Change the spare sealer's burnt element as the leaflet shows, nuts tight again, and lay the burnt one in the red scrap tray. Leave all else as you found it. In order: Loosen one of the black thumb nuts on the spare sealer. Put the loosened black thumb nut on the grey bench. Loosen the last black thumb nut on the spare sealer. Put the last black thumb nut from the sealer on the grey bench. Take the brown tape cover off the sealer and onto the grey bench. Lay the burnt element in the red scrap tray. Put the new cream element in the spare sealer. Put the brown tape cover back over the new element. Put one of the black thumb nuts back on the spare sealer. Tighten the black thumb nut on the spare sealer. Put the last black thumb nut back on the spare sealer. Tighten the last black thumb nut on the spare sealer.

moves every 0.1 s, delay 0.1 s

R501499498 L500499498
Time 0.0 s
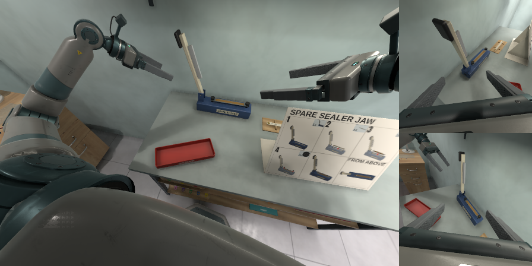C554 R564561339454557569579490561128e652579265 L468581392569563534550491414128e370583318 E522554

E490499
E465498
E433496
R500499499 E407495
L501499499 E398495
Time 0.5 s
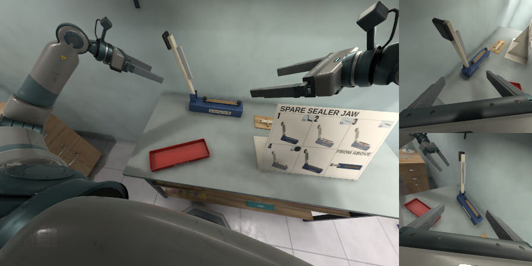C553 R552561345447557563572490569128e647579280 L450581387565563541559491420128e361583303 E516553

E412496
E443497
hold
hold
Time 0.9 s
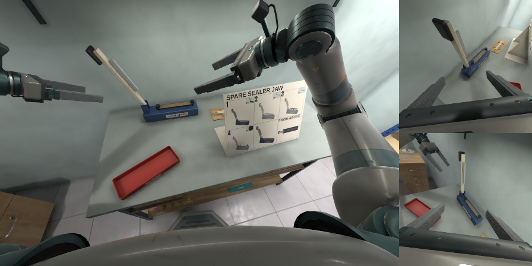C552 R507561354428557540542490590128e619579329 L397582356546563562584491447128e345583245 E494552

hold
hold
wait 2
L502507491
L504516482
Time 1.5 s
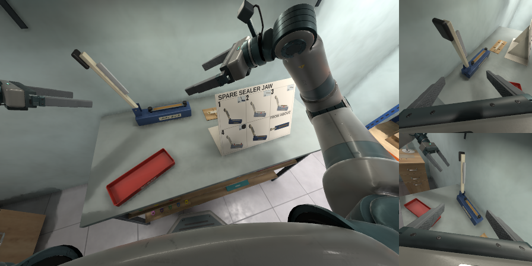C552 R502561354426557537538490592128e615579333 L392582352543563564586491450128e344583239 E492552

L505526471e504520470
L506531465e512539471
L505532466e516545473
L504529471
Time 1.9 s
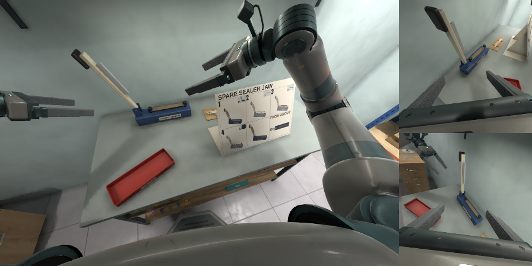C552 R502561354426557537538490592128e615579333 L393588345543563564586491450128e345588230 E492552

L503520479
L503511487
hold
hold
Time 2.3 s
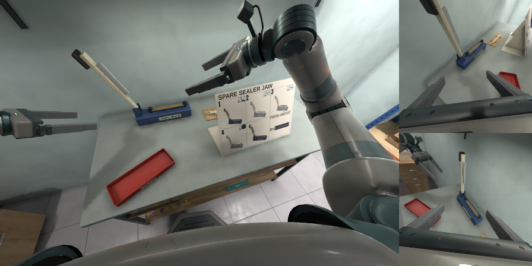C552 R502561354426557537538490592128e615579333 L394596338543563564586491450128e349598223 E492552

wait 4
L502498499
L502498498
hold
hold
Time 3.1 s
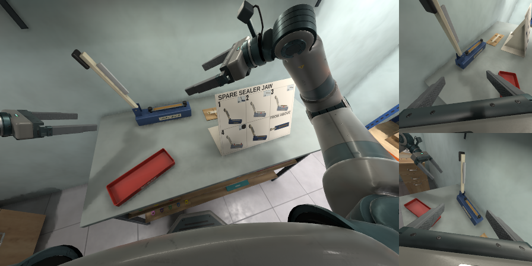C552 R502561354426557537538490592128e615579333 L394597337543563564586491450128e349598223 E492552

hold
hold
R501497499 L501496499
R501492499e500494500 L501491499e500492502
R501484499e500486499 L501483499e500484502
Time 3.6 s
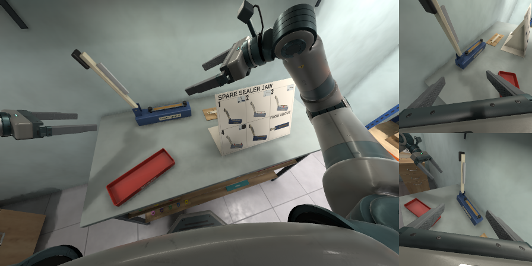C552 R502561354426557537538490592128e615579333 L394596337543563564586491450128e349598223 E492552

R502475499e500477499 L501474499e500475502
R502467498e500470501 L501467499e499469502
R502464499e499468502 L501464499e498466503
R501465499e499468502 L501465499e498467503
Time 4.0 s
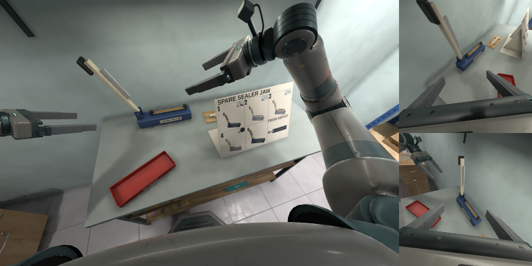C552 R503561354426557537538490592128e615580333 L394596337543563564586491450128e349599223 E492552

R501469499e499471501 L501468499e499470502
R501471499e500473500 L501471499e500472501
R501471499e500473500 L502471499e500472501
R501472499e500473499 L502472499e500472501
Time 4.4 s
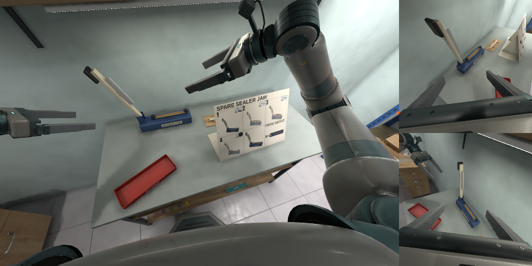C552 R503560354426557537538490592128e615579333 L394595337543563564586491450128e348598223 E492552

R501471499e500473500 L502471499e500472501
R501472499e500474499 L501472499e500472501
R501476499e501477498 L501475499e502475500
R501483499e502484497 L501483499e502482499
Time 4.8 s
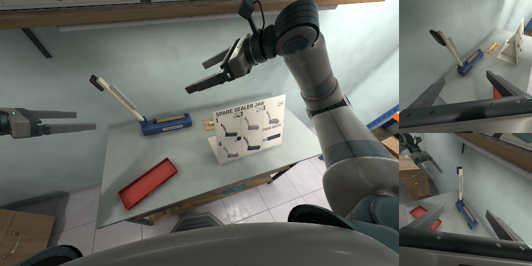C552 R502560354426557537538490592128e615579333 L395595337543563564586491450128e349598223 E492552

hold
hold
hold
hold
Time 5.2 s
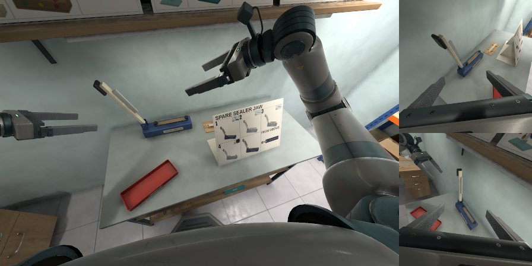C552 R502562354426557537538490592128e615580333 L395597337543563564586491450128e349598223 E492552

B500499502
L501498498 B498497508
B496494517
B494491527
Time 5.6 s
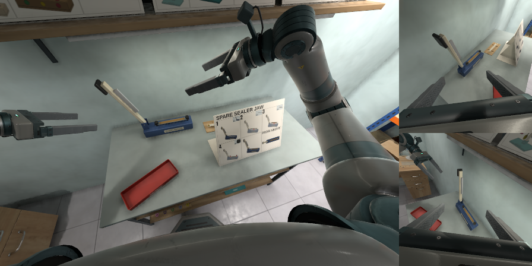C552 R502562354426557537538490592128e616579332 L395597337543563564586491450128e349598223 E492552

B492487536
R502499498 B490484545
B489481553
B488478561
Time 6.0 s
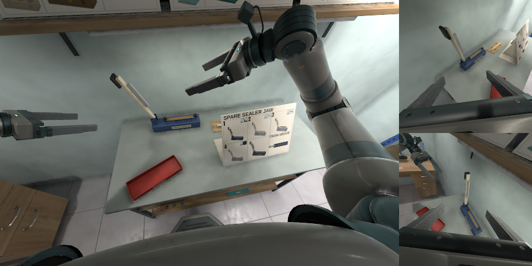C552 R503562354426557537538490592128e617579331 L395597337543563564586491450128e349598226 E492552

B486475568
B485473573
B484472578
B484471582
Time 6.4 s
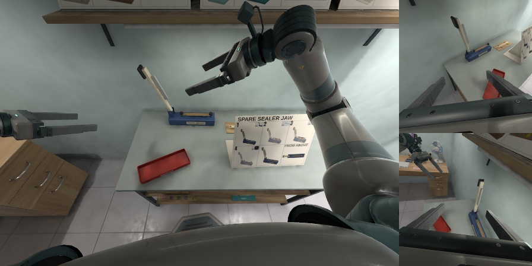C552 R503562354426557537538490592128e617579330 L395597337543563564586491450128e348598228 E492552

B483469585
B483468586
B483468587
B483469587
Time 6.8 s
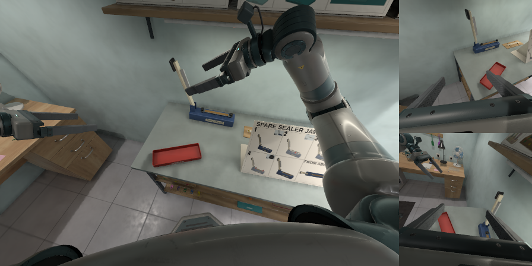C552 R503562354427557537538490592128e618579330 L395597337544563564586491450128e348598228 E492552

B483469585
B484470583
B484471579
B485474574
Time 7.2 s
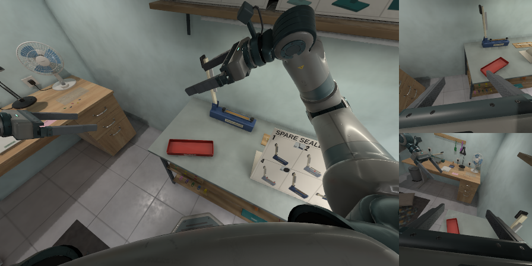C552 R502562354426557537538490592128e617579331 L395597337544563564586491450128e348598228 E492552

B486476568
B488478562
B489480555
B490483547
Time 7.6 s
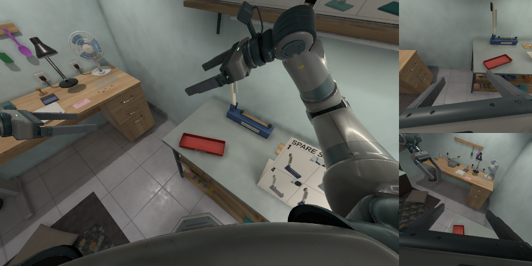C552 R502562354427557537538490592128e617579331 L395597337543563564586491450128e348598227 E492552

B492487538
B494490529
B496493519
B497496510
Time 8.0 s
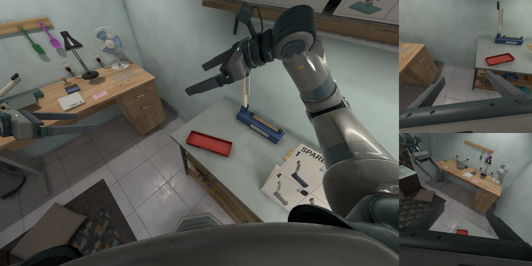C552 R502562354426557537538490592128e615579333 L394596337543563564586491450128e349598223 E492552

hold
hold
hold
E488496
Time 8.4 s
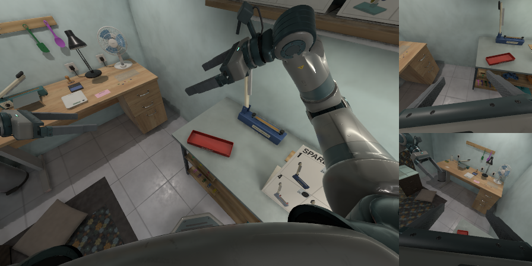C552 R502562354426557537538490592128e615579333 L395597337543563564586491450128e349598223 E492552

E462488
E430478
E407470
E403469
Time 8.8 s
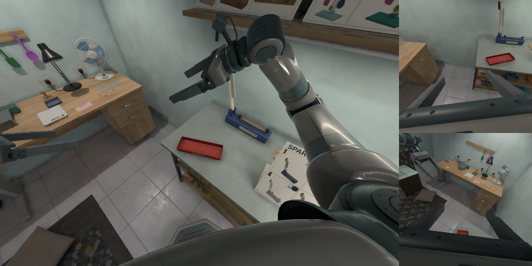C549 R482563351421557524523490597128e597580349 L379598317532563570593491465128e352599196 E483549

E422475
hold
hold
hold
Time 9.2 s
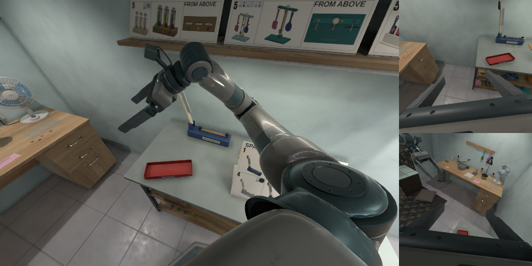C543 R446565337418557499492490599128e556583370 L358600272509563577599491495128e370601150 E465543

hold
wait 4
R501500498499500500500
R501500494497499500500
R501501490494498500500e503499500
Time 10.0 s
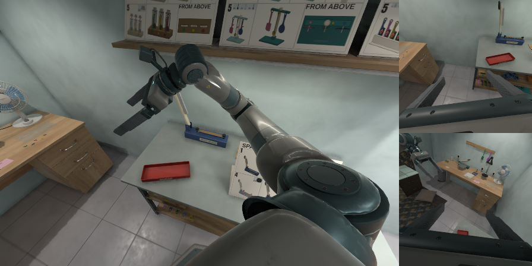C543 R444565336418557498491490599128e554583371 L357600270508563577600491497128e371601148 E464543

R501501485491497500500e505497500
R502501480488496499500e508495501
R502500475485495499500e507496501
R502500470482495499500e508495501
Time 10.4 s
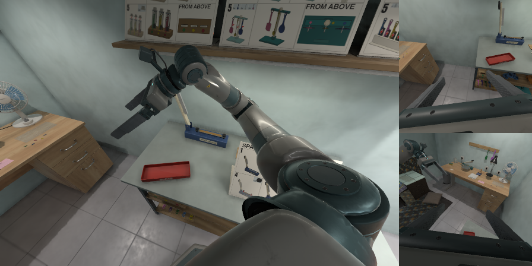C543 R444566331418557489487501599128e555582371 L357600270508563577600491497128e371601148 E464543

R503498467478495498500e510495501
R504496464474495498500e511494500
R506493462470495497500e514494500
R507489461466496496500e514494500
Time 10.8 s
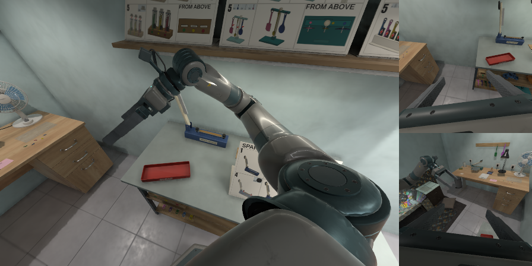C543 R445565320421554471482525595128e558580371 L357600270508563577600491497128e371601148 E464543

R508484462462497495500e516492500
R508478465459499493500e516492500
R507472470455500492500e518491500
R506466477452502491500e519491499
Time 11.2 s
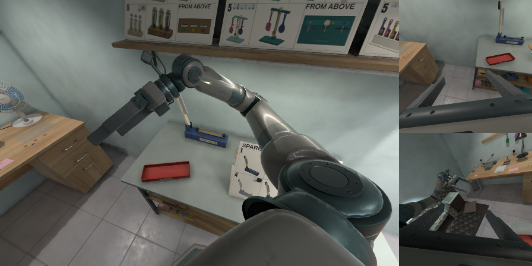C543 R447561308425542449483563576128e563577371 L357600270508563577600491497128e371601148 E464543

R503462486449504490500e521491499
R499457498446507488500e522491499
R495455511443509487500e522491498
R491455526441512486500e522491497
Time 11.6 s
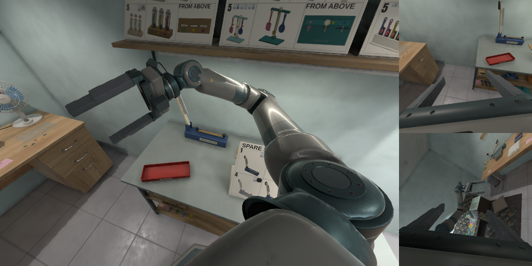C543 R447548304426517435496595530128e569573371 L357600270508563577600491497128e371601148 E464543

R487459542439514485500e522492496
R484465558438517485500e524492496
R483474574436519485500e523492495
R484487589436522484500e523492494
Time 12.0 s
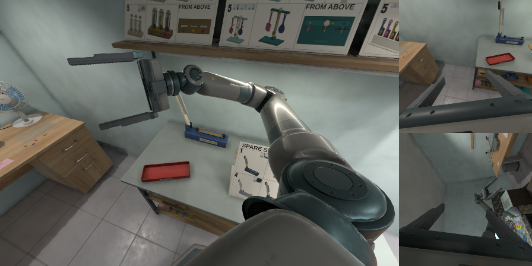C543 R442536317416489446512592463128e577570370 L357600270508563577600491497128e371601148 E464543

R487501602435525484500
R493517610436527485500
R501534616436530486500
R512551618437532486500e524492492
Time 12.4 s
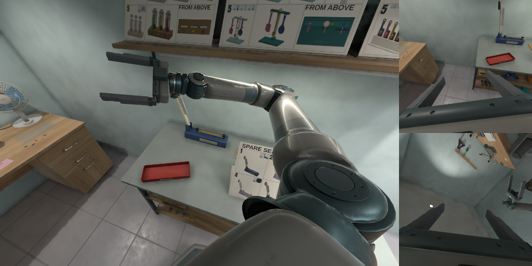C543 R438537350404479484507541409128e585568368 L357601270508563577600491497128e371602148 E464543

R524566616439534486500e524491492
R537580610441536486500e522490492
R550591599443537486500e523491491
R562597586446539487500e522492491
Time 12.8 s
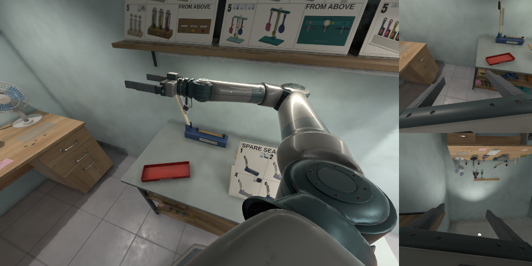C543 R444557387404499529472476407128e593564365 L357600270508563577600491497128e371601148 E464543

R573601572449539487500e519491491
R581602555452539487500e519493491
R588599541455539487500e518493491
R593595526458539487500e516496491
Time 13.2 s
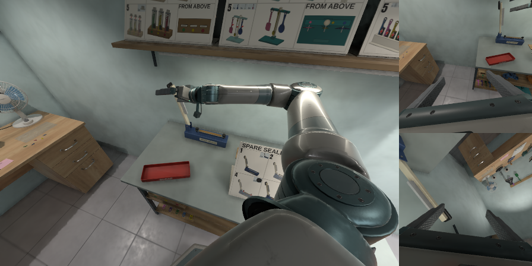C543 R463586409422532554439443446128e600562362 L357600270508563577600491497128e371601148 E464543

R596590513461538487500e515497491
R595582501464537487500e516497491
R592572490468534487500e515497491
R586561482471532487500e513498492
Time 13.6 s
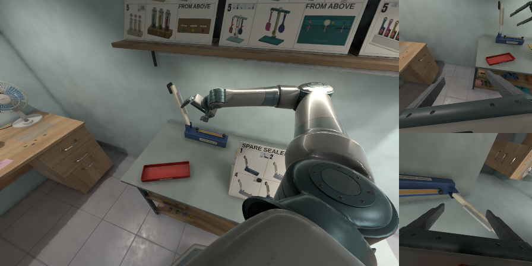C543 R497619416458571557419443511128e607561358 L357600270508563577600491497128e371601148 E464543

R579552477474529487500e511499493
R570542474477526488500e510498494
R560534473481522490500e507498495
R551526474484519491500
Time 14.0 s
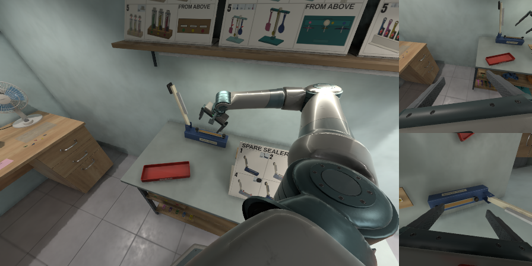C543 R522636409485589543423463551128e612560355 L357600270508563577600491497128e371601148 E464543

R542519477487515492500
R533514480489512493500
R524510485492509495500
R515506490
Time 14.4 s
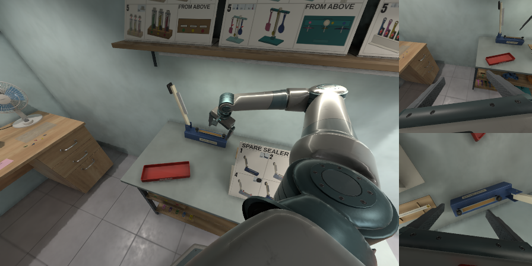C543 R536643402500595531431478568128e614560354 L357600270508563577600491497128e371601148 E464543

hold
hold
R501499499
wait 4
R500498499
hold
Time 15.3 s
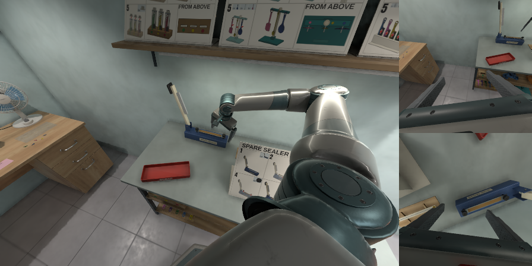C543 R538644400502596528433481571128e615560353 L357600270508563577600491497128e371601148 E464543

hold
hold
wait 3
R507506507495513501460
R513514517490527502460
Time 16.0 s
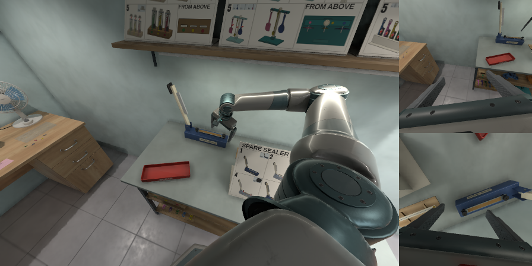C543 R538644400502596528433481571128e615560353 L357600270508563577600491497128e371601148 E464543

R520523528484544505460
R523528534482552507460e477507515
R521526533484551509461
R517520527488542509500
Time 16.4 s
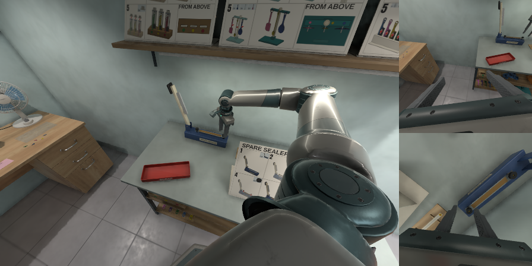C543 R544651409506599509473493596043e610562356 L357600270508563577600491497128e371601148 E464543

R511512517494527506500
hold
hold
hold
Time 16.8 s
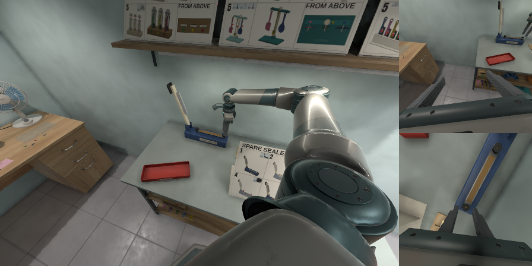C543 R548655414500600499503501600044e606564358 L357600270508563577600491497128e370601148 E464543

hold
hold
hold
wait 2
R500508500
